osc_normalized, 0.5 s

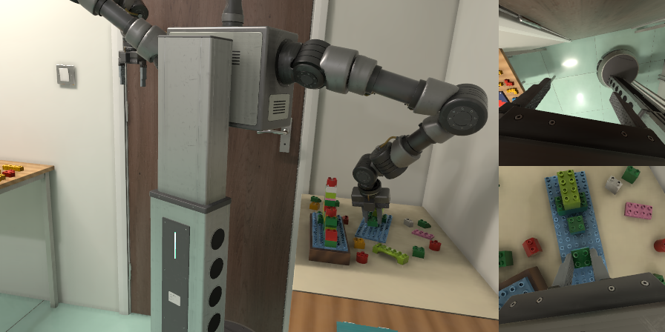R 311 -416 51, 46 -7 -88, 13 -98 14, 30. L 140 545 426, 0 0 -100, 0 -100 0, 110. Base. Camera -896 -687 496, 82 52 -24, 55 -84 6

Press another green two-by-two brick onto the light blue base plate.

[0.002, -0.008, -0.050, 0.000, 0.000, 0.000, 1.00, 0.000, 0.000, 0.000, 0.000, 0.000, 0.000, -1.00, 0.000, 0.000, 0.000]
